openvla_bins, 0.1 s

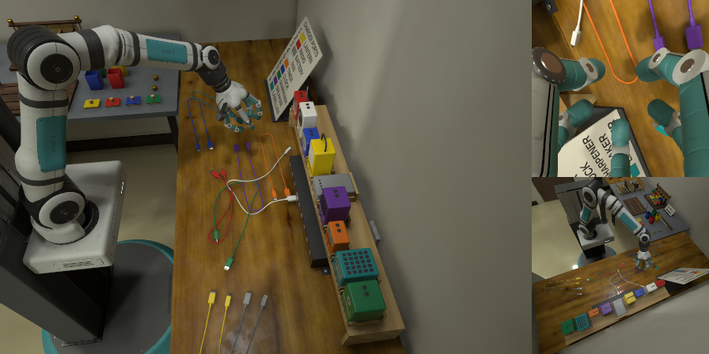R -59 -185 1155, 45 57 69, -35 -59 72, 52, tips 0 -34 147, 32 -10 147, 20 27 147, -20 27 147, -32 -10 147. Base. Camera 906, 1 -63 -78

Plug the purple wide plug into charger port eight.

127 130 128 138 141 148 84 128 128 128 128 128 128 128 128 128 128 128 128 128 128 128 128 128 128
